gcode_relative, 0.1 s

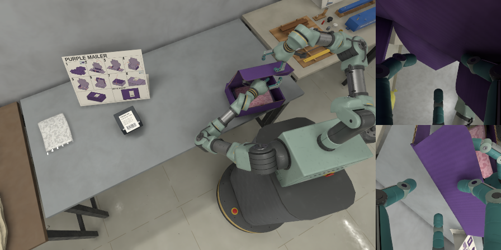R 515 -62 1097, 33 1 -95, -50 85 -16, 75, tips 0 -47 147, 37 21 146, -41 23 147. L 488 -75 1007, 48 -88 1, 63 35 69, 79, tips 0 48 147, 41 -23 147, -41 -23 147. Base. Camera -128 559 1978, 42 -11 -90, -26 -96 0

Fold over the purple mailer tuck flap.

T1 G91 G1 X-0.8 Y0.0 Z-1.3 A0.0 B0.2 C-0.3 S84.4
T2 G91 G1 X-0.2 Y0.2 Z-0.8 A-0.1 B-0.2 C0.0 S82.1
